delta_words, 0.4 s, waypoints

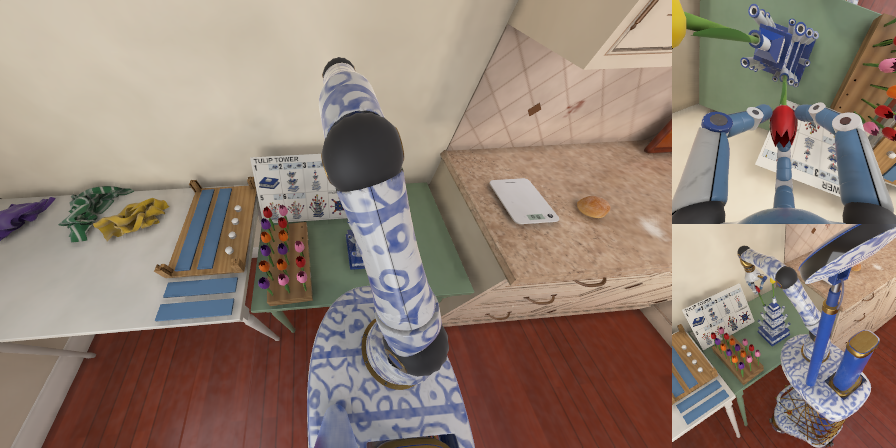R 55 468 525, 19 98 -6, -97 20 11, 32, tips 0 -24 146, 20 12 145, -21 12 146. Base. Camera 866, 0 82 57, 100 0 0

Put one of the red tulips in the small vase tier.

R left 7 up 27 away 1 tipaway 0 open 18t500491501i508505501m493504501 B500500500
